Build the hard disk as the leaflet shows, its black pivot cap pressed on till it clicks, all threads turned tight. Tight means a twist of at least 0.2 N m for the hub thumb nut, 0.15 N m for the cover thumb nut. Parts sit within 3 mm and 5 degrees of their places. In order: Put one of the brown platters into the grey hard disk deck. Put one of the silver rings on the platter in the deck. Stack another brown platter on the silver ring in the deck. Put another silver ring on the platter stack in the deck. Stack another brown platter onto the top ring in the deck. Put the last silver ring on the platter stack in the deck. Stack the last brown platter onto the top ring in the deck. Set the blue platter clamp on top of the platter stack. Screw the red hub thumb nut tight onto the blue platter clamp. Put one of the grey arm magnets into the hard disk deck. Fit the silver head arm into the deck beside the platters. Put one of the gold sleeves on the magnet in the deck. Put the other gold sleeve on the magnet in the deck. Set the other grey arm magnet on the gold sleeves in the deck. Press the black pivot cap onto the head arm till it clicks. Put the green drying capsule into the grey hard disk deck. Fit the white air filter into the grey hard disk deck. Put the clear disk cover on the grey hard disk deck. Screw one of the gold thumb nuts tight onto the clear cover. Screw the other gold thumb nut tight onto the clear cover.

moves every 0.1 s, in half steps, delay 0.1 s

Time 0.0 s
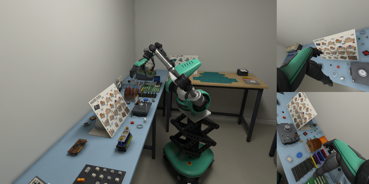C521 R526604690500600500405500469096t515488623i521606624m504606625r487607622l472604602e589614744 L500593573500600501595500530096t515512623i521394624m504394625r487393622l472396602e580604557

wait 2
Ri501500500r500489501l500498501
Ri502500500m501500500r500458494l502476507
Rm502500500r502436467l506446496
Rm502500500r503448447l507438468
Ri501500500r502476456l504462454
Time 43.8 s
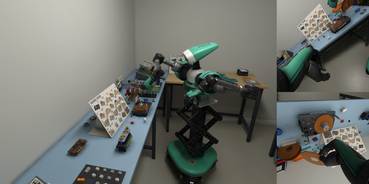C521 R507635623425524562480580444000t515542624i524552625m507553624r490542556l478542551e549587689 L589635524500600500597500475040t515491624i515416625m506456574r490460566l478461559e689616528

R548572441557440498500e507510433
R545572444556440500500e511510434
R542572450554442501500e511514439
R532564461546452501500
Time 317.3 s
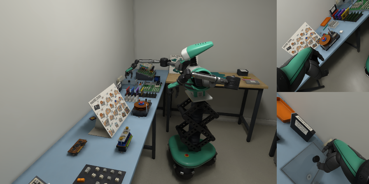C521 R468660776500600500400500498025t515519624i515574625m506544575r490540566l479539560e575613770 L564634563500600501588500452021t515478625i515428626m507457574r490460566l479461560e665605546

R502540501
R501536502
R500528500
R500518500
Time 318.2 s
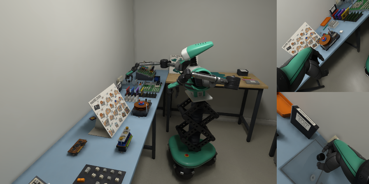C521 R468670777500600500400500499025t515519624i515574625m506544575r490540566l479539560e576617771 L564634563500600500588500452021t515478625i515428626m507457574r490460566l479461560e665605546

R501452496502498501500
R512448472507490498500e514468508
R524458445513482498500
R537470417520474497500
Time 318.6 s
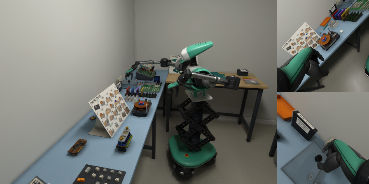C521 R469663774500600502400500496025t515519624i515574625m506544575r490540566l479539560e577614772 L564634563500600500588500453021t515478625i515428626m507457574r490460566l479461560e665605546

R545482396523466498500
R547488387523464498500
R550494385523462500500e510480507
R552498384522462502500
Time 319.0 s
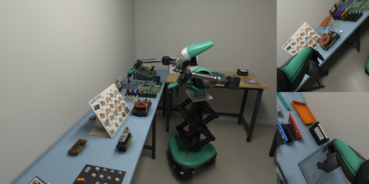C521 R477658754498598518404503474025t515519624i515574625m506544575r490540566l479539560e582609776 L564634563500600500588500452021t515478625i515428626m507457574r490460566l479461560e665605546

R552498386520462504500
R551502388517460505500
R551504388517460505500e492490491
R551506388517460507500e487486486
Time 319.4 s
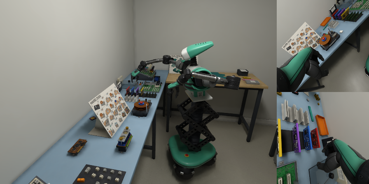C521 R488658730488594532415506448025t515519624i515574625m506544575r490540566l479539560e583607777 L564634563500600500588500452021t515478625i515428626m507457574r490460566l479461560e665605546

R552506386514460508500e484488483
R553508388512460510500e482494482
R553510390509460511500e481494480
R552514392507460512500
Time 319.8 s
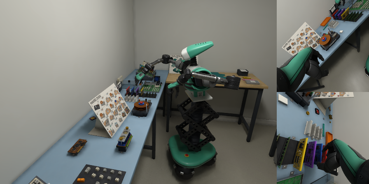C521 R498659706471589537433509426025t515519624i515574625m506544575r490540566l479539560e580604773 L564634563500600500588500452021t515478625i515428626m507457574r490460566l479461560e665605546

R552514392506458514500
R554518393504458514500
R553518395502458515500e472504467
R551522396499460516500e471508464
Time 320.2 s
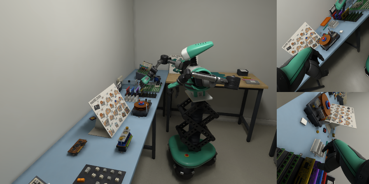C521 R509662683452583530458508410025t515519624i515574625m506544575r490540566l479539560e574605767 L564634563500600500588500453021t515478625i515428626m507457574r490460566l479461560e665605546

R550528398499460516500e468516460
R550534400496458515500e470526460
R548542408493460517500e472538461
R536546431494466515500
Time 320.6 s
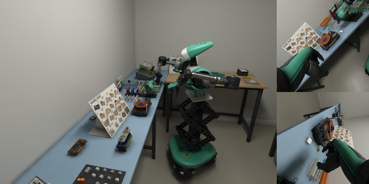C521 R519668660436576512486504401025t515519624i515574625m506544575r490540566l479539560e568608758 L564634563500600500588500453021t515478625i515428626m507457574r490460566l479461560e665605546

R524548455495474511500
R508532479496486505500
R504518495
R500506500
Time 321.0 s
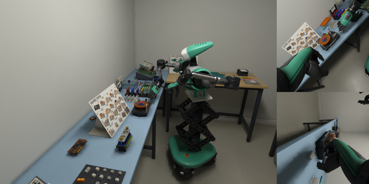C521 R524676648429571497505501400025t515519624i515574625m506544575r490540566l479539560e564616754 L564634563500600500588500452021t515478625i515428626m507457574r490460566l479461560e665605546

hold
hold
R499500502
hold
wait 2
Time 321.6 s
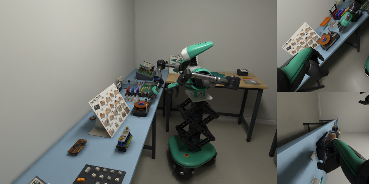C521 R524677648429571497505500400025t515519624i515574625m506544575r490540566l479539560e564617754 L564634563500600500588500453021t515478625i515428626m507457574r490460566l479461560e665605546

R500516500
R498532499500498500500
R499538502
R499534502
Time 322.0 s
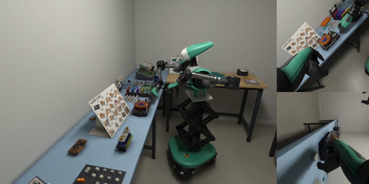C521 R524682648429571496506500400025t515519624i515574625m506544575r490540566l479539560e564619754 L564634563500600500588500453021t515478625i515428626m507457574r490460566l479461560e665605546

R500528500
R500520500
hold
R502502501
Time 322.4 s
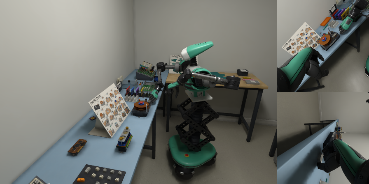C521 R524687648429571496506500400025t515519624i515574625m506544575r490540566l479539560e564624754 L564634563500600500588500453021t515478625i515428626m507457574r490460566l479461560e665605546

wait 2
R500500500t500502500i500497500
R500502500t500505500i500495500
Ri500495500
Ri500495500
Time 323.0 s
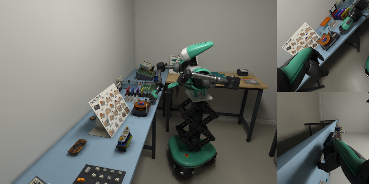C521 R524688648429571496506500400022t515521624i515572625m506544575r490540566l479539560e564624754 L564634563500600500588500453021t515478625i515428626m507457574r490460566l479461560e665605546

R500500500t500503500i500495500
Rt500503500i500495500
Rt500503500i500494500
Rt500504500i500494500
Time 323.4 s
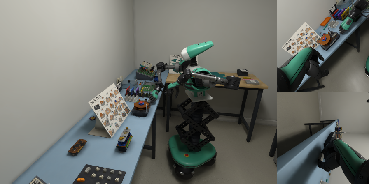C521 R524688648429571496506500400016t515525624i515567626m506544575r490540566l479539560e564624754 L564634563500600500588500452021t515478625i515428626m507457574r490460566l479461560e665605546

Rt501502500i501496499m500500499
Rt501507499i501493498m500500497r500500497l500500498
Rt501506499i501494498
Rm500500497r500500497l501500497
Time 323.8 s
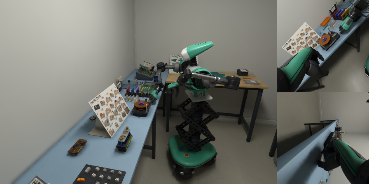C521 R524688648429571496506500400014t515525625i515564626m507544574r490540565l479539559e564624754 L564634563500600500588500453021t515478625i515428626m507457574r490460566l479461560e665605546

R500498500m500500497r500500497
R500488500m500500497r500501498l500501498
R500476500498502499500m500500497
R498466499492510493500
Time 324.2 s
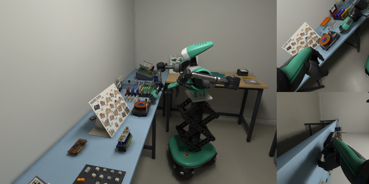C521 R524687648429571496506500400014t515525625i515564625m507544570r490540562l479539556e564624754 L564634563500600500588500452021t515478625i515428626m507457574r490460566l479461560e665605546

R496460499484520483500e502484507
R492456498475534472500
R491456495467546463500
R489462495462550458500
